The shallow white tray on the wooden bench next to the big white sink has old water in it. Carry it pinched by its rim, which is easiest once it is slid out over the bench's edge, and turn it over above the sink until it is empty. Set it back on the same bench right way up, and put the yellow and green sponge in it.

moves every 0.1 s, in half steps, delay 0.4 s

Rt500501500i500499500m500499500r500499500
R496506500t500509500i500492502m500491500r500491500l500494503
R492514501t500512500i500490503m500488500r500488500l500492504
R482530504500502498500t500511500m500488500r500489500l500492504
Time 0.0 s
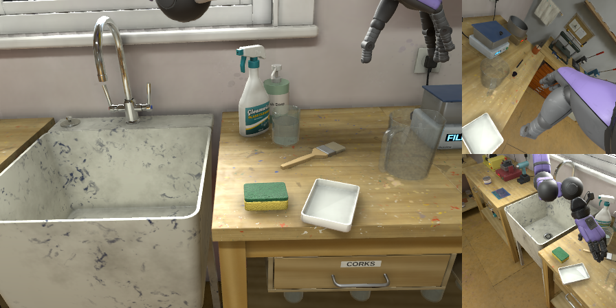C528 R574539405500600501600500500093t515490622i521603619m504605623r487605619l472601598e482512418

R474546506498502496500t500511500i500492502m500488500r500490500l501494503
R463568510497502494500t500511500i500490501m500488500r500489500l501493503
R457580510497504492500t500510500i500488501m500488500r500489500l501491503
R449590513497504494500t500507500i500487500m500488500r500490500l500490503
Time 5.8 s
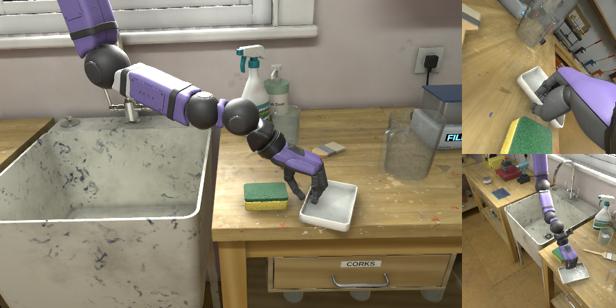C528 R541618418515599494598485491007t515536622i521559622m504558623r488557620l472559608e431551450

Rt500500499i500501500m500499499l501500500
Rm500500499r500497500l500497499
Ri500498499r500496500l500496499
Ri500496499
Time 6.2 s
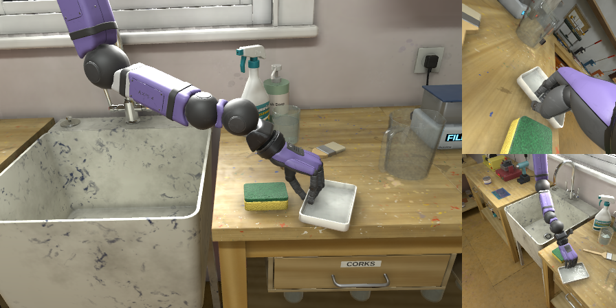C528 R541618418515599494598485491001t515540623i521560622m504553624r488552620l472554607e431551450

Ri500499500
Ri500506501r500502500l500501500
Rt502516493i500498499m500496498r500505499l500505501
Rt504530484i499488496m501491496
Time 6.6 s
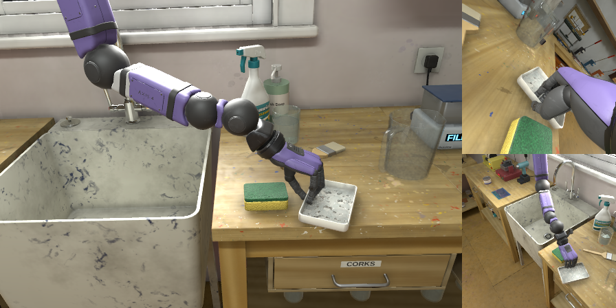C528 R541618418515599494598485491002t515539622i521558622m504554623r487549620l472551606e431551450

Rt506538475i499479492m501487493r500503500
Rt505534477m501487494
hold
hold
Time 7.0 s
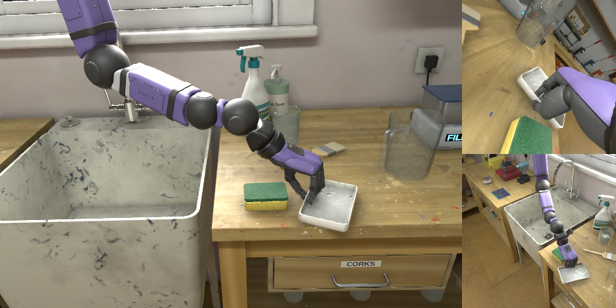C528 R541618418515599494598485491000t516544620i521560622m504554623r488552619l472554607e431551450

hold
R500496500
R500492500
R500484500
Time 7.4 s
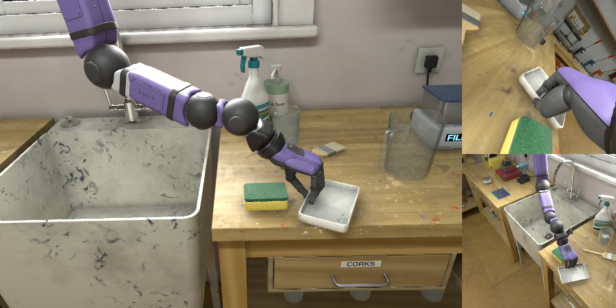C528 R541618418515599494598485491000t516546620i519560622m502553623r487553620l472555607e431551450

R500478500t506533477i501479493m503486493r500499500l500499500
R500468498
R500460500
R501458508t503537475m496483492r501491496l500497500
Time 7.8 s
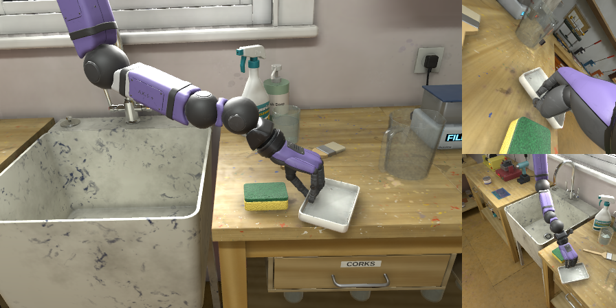C528 R541616418515599494598485491000t516546620i519560622m502553623r488553620l472555607e431551450

R500460518
R499470530
R500478540t504541474i491482493m499480491l501497499
R501486548
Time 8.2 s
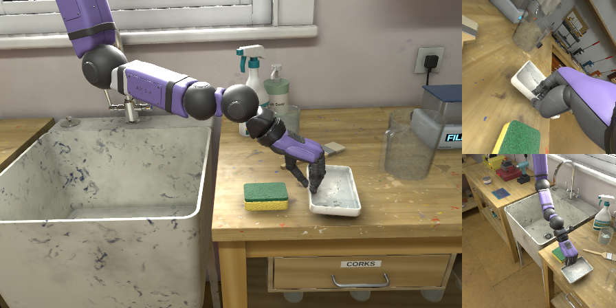C528 R541608418515599494598485491000t519544621i529555621m509555624r487556621l472554607e430551451

R501492552t504541473i493479491
R501496554
R501496552
R499498550
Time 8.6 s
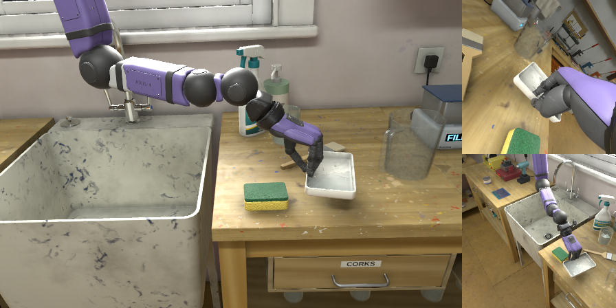C528 R541603426515599494598485491000t518545622i521558622m505553625r487550618l473550606e427552453

R499496550
R500496546
R501498536
R500498524
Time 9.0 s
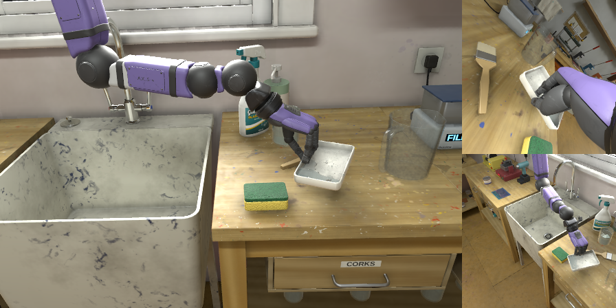C528 R541603437515599493598485491000t519546622i523559622m505552625r488548617l473549606e424552456

R499498514
R501498506
R500500502
hold
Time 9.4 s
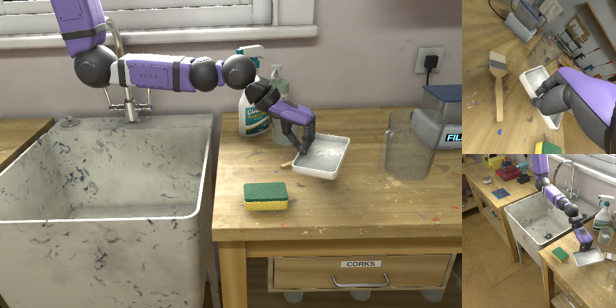C528 R541602445515599493598485491000t519546622i523559622m505552625r488548617l473549606e423552457

hold
hold
hold
hold
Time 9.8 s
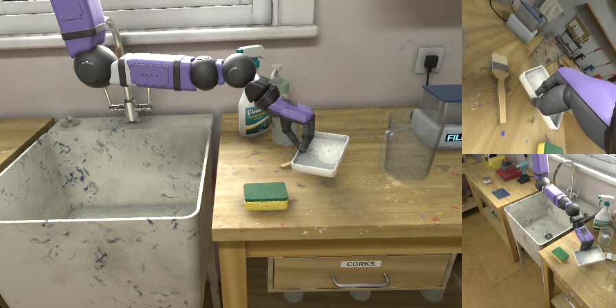C528 R541602446515599493598485491000t519546622i523559622m505552625r488548617l473549606e423552457

hold
hold
hold
hold
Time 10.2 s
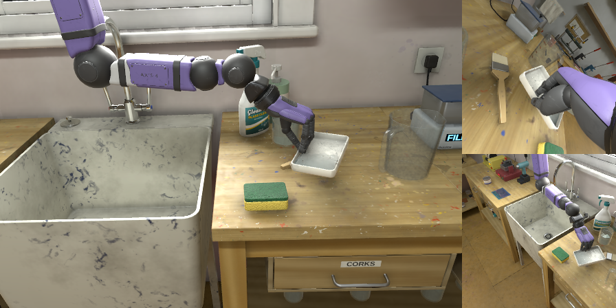C528 R541602446515599493598485491000t519546622i523559622m505552625r488548617l473549606e423552457

hold
hold
hold
hold
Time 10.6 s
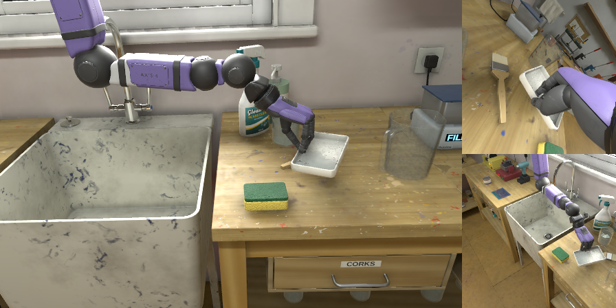C528 R541602446515599493598485491000t519546622i523559622m505552625r488548617l473549606e423552457

hold
hold
hold
hold
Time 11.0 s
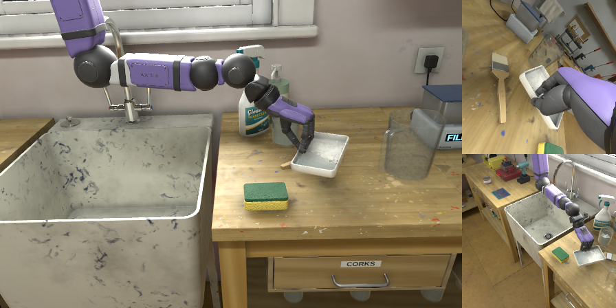C528 R541602446515599493598485491000t519546622i523559622m505552625r488548617l473549606e423552457

hold
hold
hold
hold
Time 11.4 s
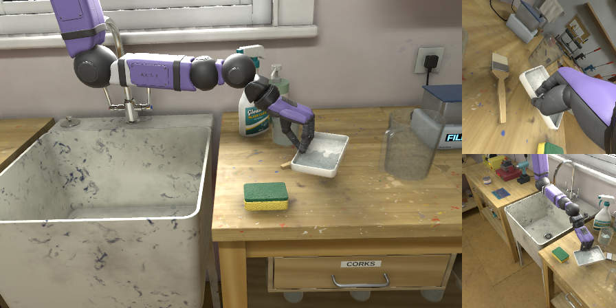C528 R541602446515599493598485491000t519546622i523559622m505552625r488548617l473549606e423552457

hold
hold
hold
hold
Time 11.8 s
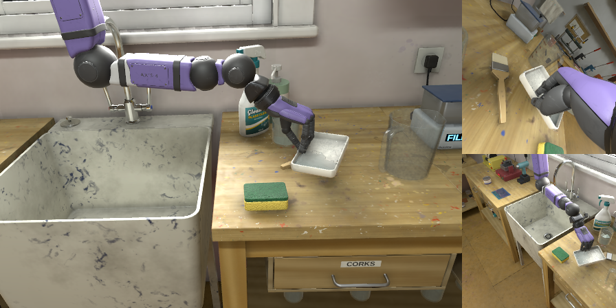C528 R541602446515599493598485491000t519546622i523559622m505552625r488548617l473549606e423552457

hold
hold
hold
hold
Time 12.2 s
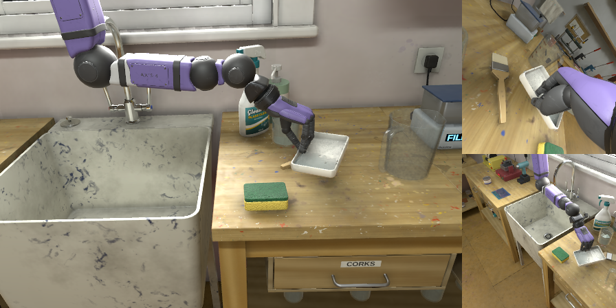C528 R541602446515599493598485491000t519546622i523559622m505552625r488548617l473549606e423552457

hold
hold
hold
hold
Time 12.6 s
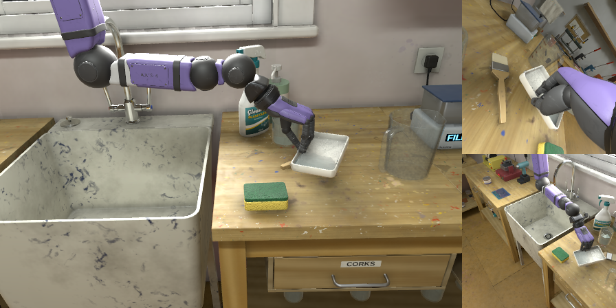C528 R541602446515599493598485491000t519546622i523559622m505552625r488548617l473549606e423552457

hold
hold
B499500500
B495500500
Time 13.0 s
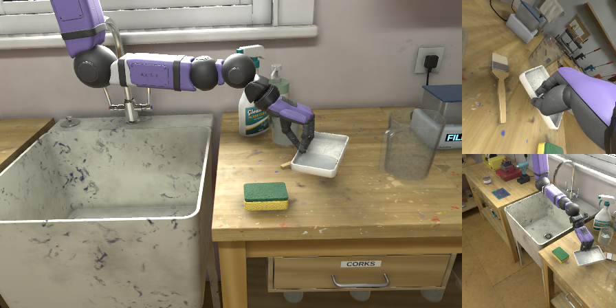C528 R541602446515599493598485491000t519546622i523559622m505552625r488548617l473549606e423552457

B487500500
B477500500
B468500500
B461500500
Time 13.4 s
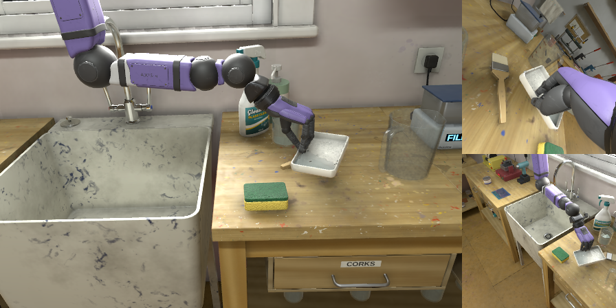C528 R540602446515599493598485491000t519546622i523559622m505552625r488548617l473549606e422552457

B454500501
B447500501
B442501500
B437501500
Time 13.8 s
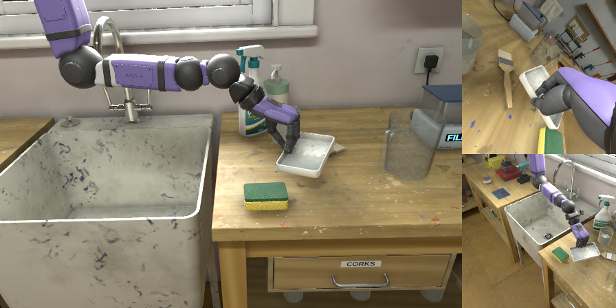C528 R528602446515599493598485491000t519546622i523559622m505552625r488548617l473549606e410552457

B433500501
B430500501
B429500500
B428500500
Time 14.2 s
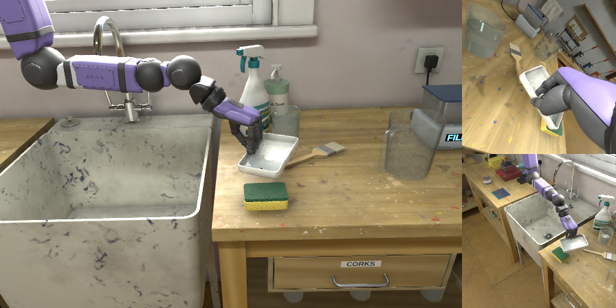C528 R504602446515599493598485491000t519546622i523559622m505552625r488548617l473549606e386552457

B428501501
B430501501
B432500500
B436500500
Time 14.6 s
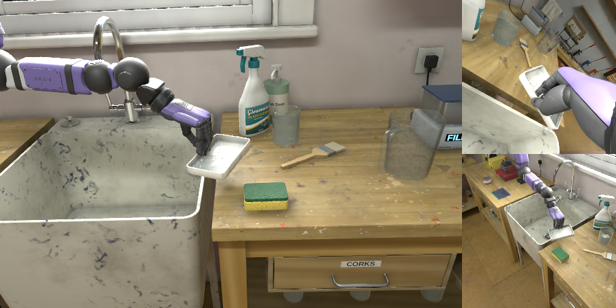C528 R473602446515599493598485492000t519546622i523559622m505552625r488548617l473549606e355552457

B440501501
B446501501
B452500500
B459500500
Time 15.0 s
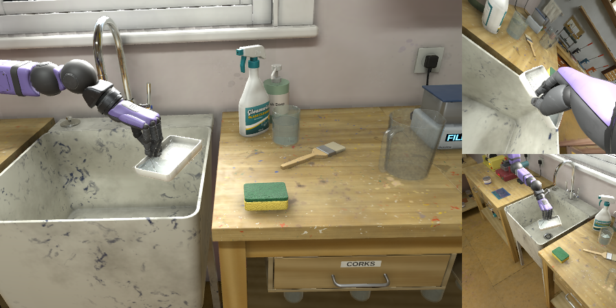C528 R444602446515599493598485492000t519546622i523559622m505552625r488548617l473549606e326552457

B467501500
B475501500
B483500500
B492499500
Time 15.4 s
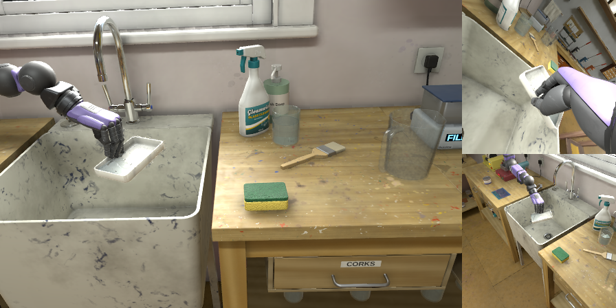C528 R423602446515599493598485492000t519546622i523559622m505552625r488548617l473549606e305552457

hold
hold
hold
hold
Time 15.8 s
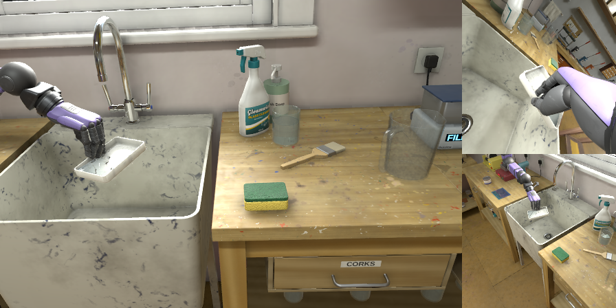C528 R415602446515599493598485492000t519546622i523559622m505552625r488548617l473549606e297552457

hold
R498500500494496501500
R496500500488490501500
R492502503482482502500
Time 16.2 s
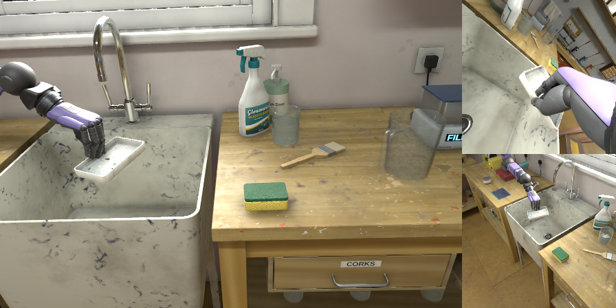C528 R415602446515599493598485492000t519546622i523559622m505552625r488548617l473549606e297552457

R488502503476476502500
R488502503474474502500
R490502503474474500500
R490500501472474499500
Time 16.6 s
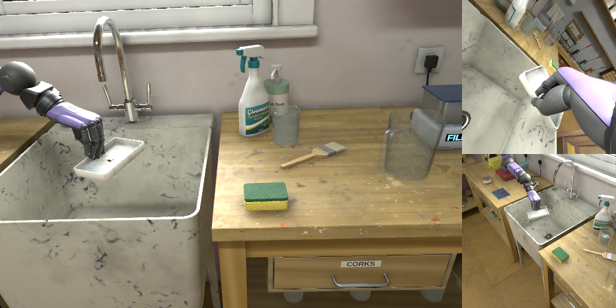C528 R414602446515598487599485500000t519546622i523559622m505552625r488548617l473549606e297552457

R488500501472474499500
R490500499472474499500
R492498499472476499500
R492498499472476497500
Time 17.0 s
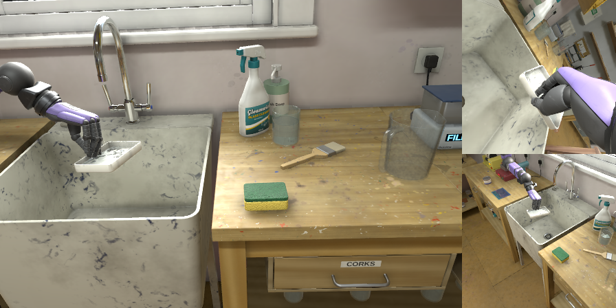C528 R412603446518594471597488522000t519546622i523559622m505552625r488548617l473549606e294552457

R492498499472476497500
R494496499471476495500
R494494499471476495500
R494494497471478495500
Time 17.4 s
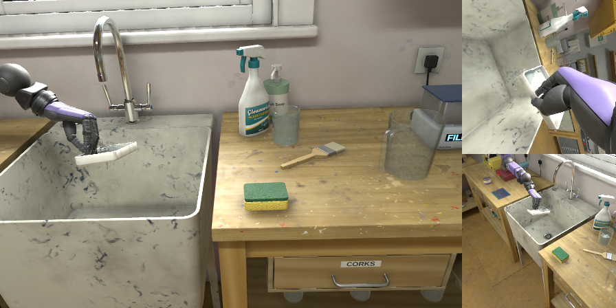C528 R410602445526586456591494541000t519546622i523559622m505552625r488548618l473549606e290552457

R496492496471478493500
R496492498469480493500
R494494499469480493500
R496490498467480491500
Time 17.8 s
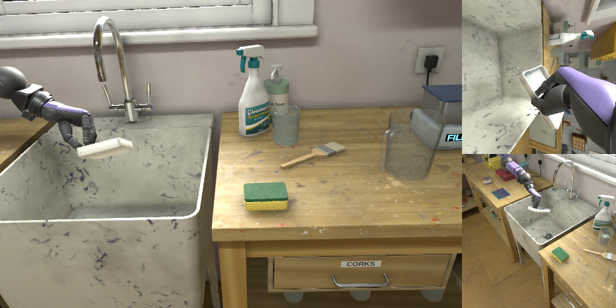C528 R409601444538574444582501557000t519546622i523559622m505552625r488548618l473549606e286552457

R495488494465480489500
R496488496461478488500
R498486496458478486500
R498484496456480486500
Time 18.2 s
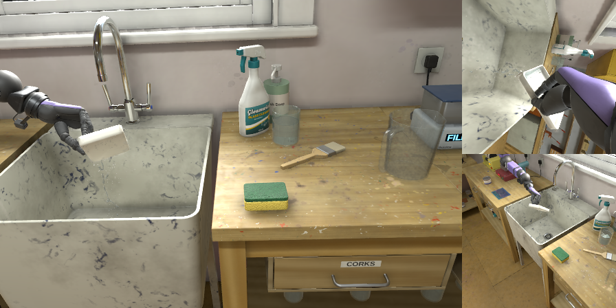C528 R409598444551557436573511567000t519546622i523559622m505552625r488548618l473549606e282552457

R498482496454482484500
R500478498452482480500
R500476498450482479500
R498474498446486477500
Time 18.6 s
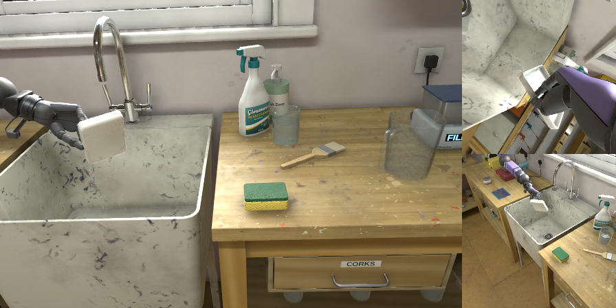C528 R409594443566531431564526573000t519546622i523559622m505553625r488548618l473549606e278551456

R500470498441488475500
R500468500441492473500
R500468498443496471500
R500466500443498469500
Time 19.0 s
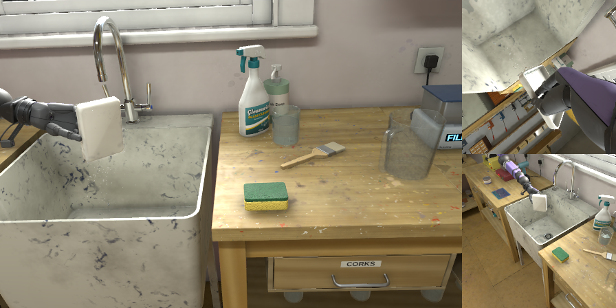C528 R409588442576495435560543567000t519546622i523559622m505553625r488548618l473549606e275551456

R500464502443502469500
R498466504443506467500
R500466504445510467500
R500468502453512468500
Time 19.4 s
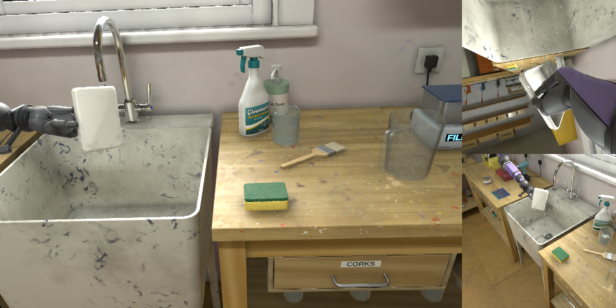C528 R409580443573454449568555549000t519546622i523559622m505553625r488548618l473549606e277551456

R500472504461510472500
R498482502472508481500
R500490500483506488500
R500494500
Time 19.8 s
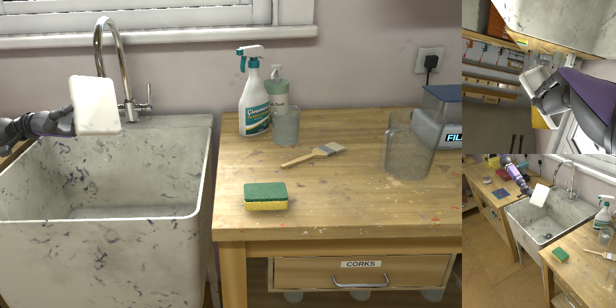C528 R408571444556423470583551523000t519546622i523559622m505553625r488548618l473549606e285552457

R502498500498502498500
hold
hold
R500498500
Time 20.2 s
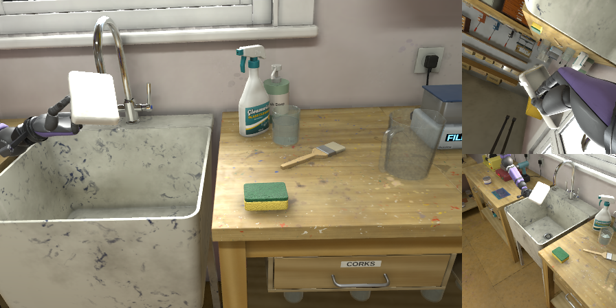C528 R408568445546414479589545512000t519546622i523559622m505553625r488548618l473549606e291552457

hold
hold
hold
R500504500504498504500
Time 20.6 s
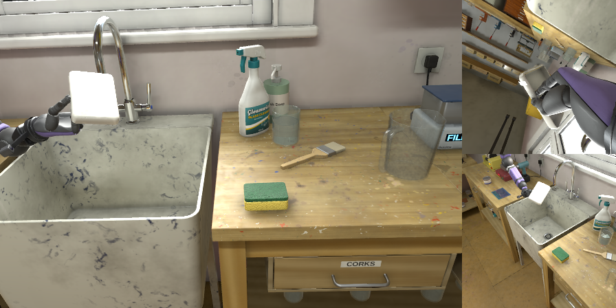C528 R408568445546414479589545511000t519546622i523559622m505553625r488548618l473549606e291552457

R500508500511494507500
R502516498524492516500
R504522496534490523500
R504528496545488530500
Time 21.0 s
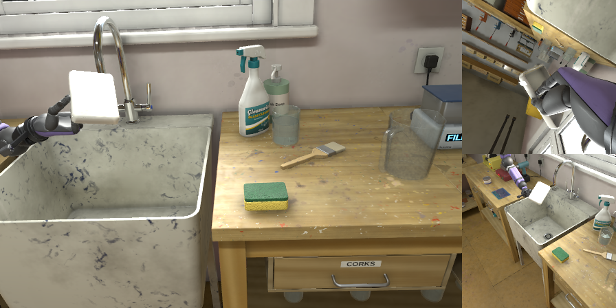C528 R408568445547414478588545512000t519546622i523559622m505553625r488548618l473549606e290552457

R504532496551488531500
R504534498555492533500
R504534498557496533500
R504532498557500531500
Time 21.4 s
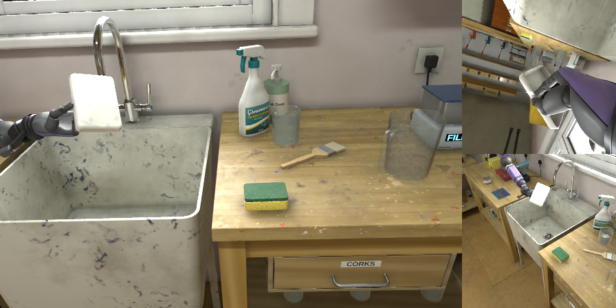C528 R409573444561430464579553530000t519546622i523559622m505553625r488548618l473549606e283552457

R506532499557502529500
R506532501559506529500
R504532502559510527500
R504528502559514525500
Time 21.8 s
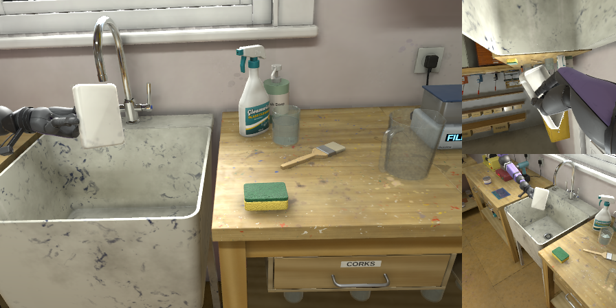C528 R410582442576465444565553555000t519546622i523559622m505553625r488548618l473549606e277551456

R506526503559518525500
R508524503558522523500
R509524505558524521500
R507522505556526519500
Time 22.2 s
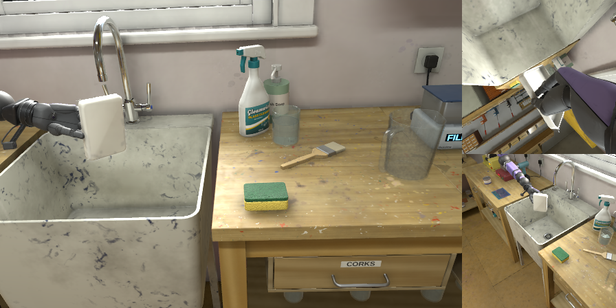C528 R411590442574507433560537571000t519546622i523559622m505553625r488548618l473549606e278551456

R509518505556528517500
R511516505556532515500
R513514505553534513500
R513512505551536511500
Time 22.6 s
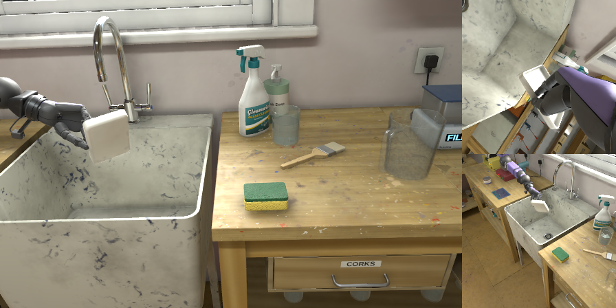C528 R412597443558546433568517571000t519546622i523559622m505553625r488548618l473549606e283552457

R515508505551538509500
R518504502551542507500
R520504502551542505500
R520502500551542503500
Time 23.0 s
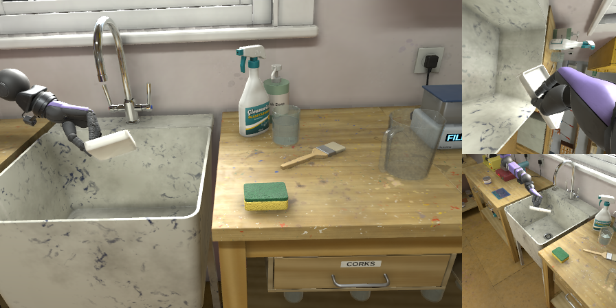C528 R414601445537576446583500556000t519546622i523559622m505553625r488548618l473549606e291552457

R520498500548542501500
R520496498542542500500
R520496498536536499500
R514498497526526498500
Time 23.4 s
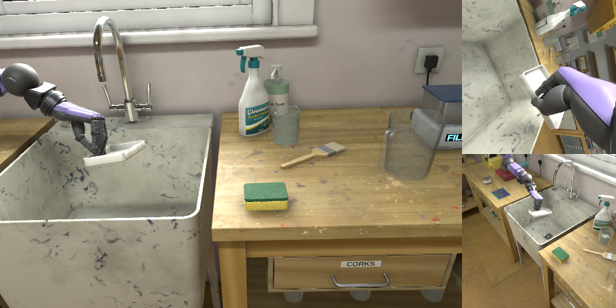C528 R417603446520593469596488525000t519546622i523559622m505552625r488548618l473549606e298552457

R508498497516516497500
R504498500508508497500
R502498500502502500500
hold
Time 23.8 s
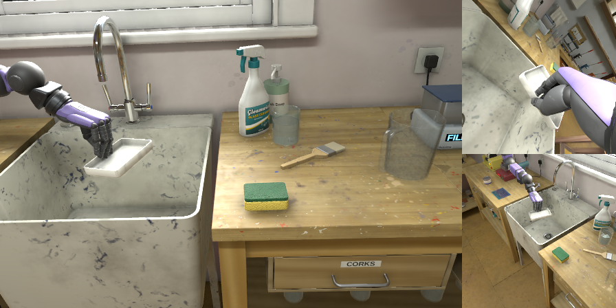C528 R421602446515598491599485496000t519546622i523559622m505552625r488548618l473549606e303552456

R500500500
B501500500
B505500500
B512500500
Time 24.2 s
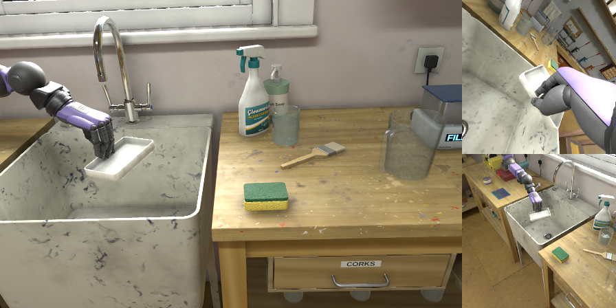C528 R421602446515599493598484492000t519546622i523559622m505552625r488548618l473549606e303552456

B521500500
B529500500
B537500501
B545500501
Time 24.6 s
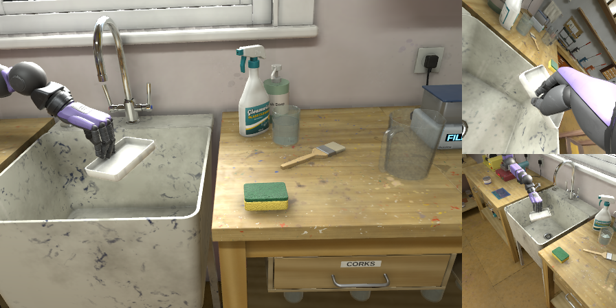C528 R423602446515599493599485492000t519546622i523559622m505552625r488548618l473549606e305552456

B552499501
B558499500
B562500500
B566499501
